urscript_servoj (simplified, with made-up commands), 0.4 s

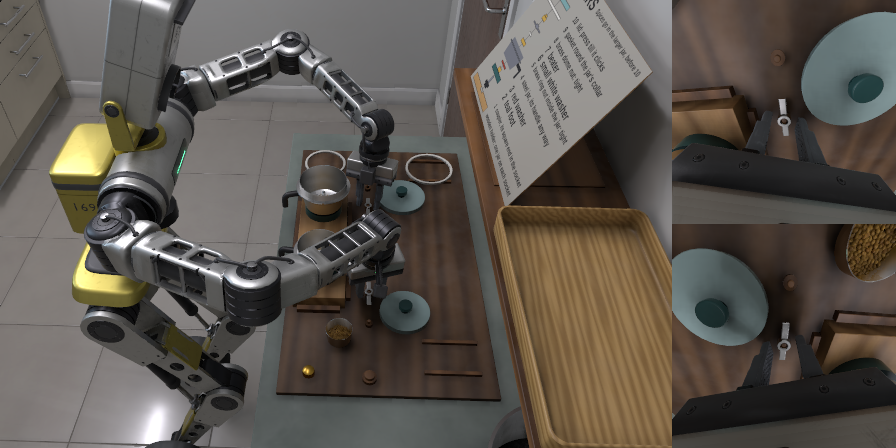R joints 99 32 -108 83 -72 74 -62, 502 -134 885, -5 14 -99, -95 -31 0, 33. L joints 102 31 -112 83 -69 72 -62, 501 138 885, -5 -14 -99, 95 -31 0, 33. Torso joints 356. Base. Camera 453 -953 1880, -2 71 -70, 100 3 1
right: servoj([1.7352, 0.5536, -1.8841, 1.4404, -1.2614, 1.2946, -1.0758])
right: rq_move(179)
left: servoj([1.7855, 0.5493, -1.9632, 1.4495, -1.2107, 1.2532, -1.0905])
left: rq_move(179)
set_torso([0.356])
set_base([0.000, 0.000, 0.0000])

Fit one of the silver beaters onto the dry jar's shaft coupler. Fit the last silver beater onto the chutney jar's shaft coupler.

right: servoj([1.7294, 0.5522, -1.8855, 1.4377, -1.2646, 1.2891, -1.0774])
right: rq_move(255)
left: servoj([1.7785, 0.5481, -1.9648, 1.4466, -1.2152, 1.2478, -1.0921])
left: rq_move(255)
set_base([0.000, 0.000, 0.0001])
